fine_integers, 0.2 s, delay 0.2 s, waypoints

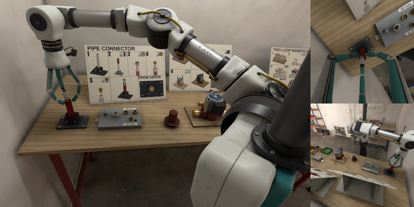R 662 98 133, -2 2 -100, -99 14 2, 31, tips 0 -21 200, 19 11 199, -19 12 200. Camera 52 263 547, 52 -61 -60, -72 -69 9
66187,9802,13305,20611,-23635,-388,3093,0,-2127,19965,1905,1147,19930,-1884,1152,19967

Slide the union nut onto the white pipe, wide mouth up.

64845,7958,15600,20639,-23605,-380,4376,0,-2803,19963,2384,1424,19933,-2349,1420,19963
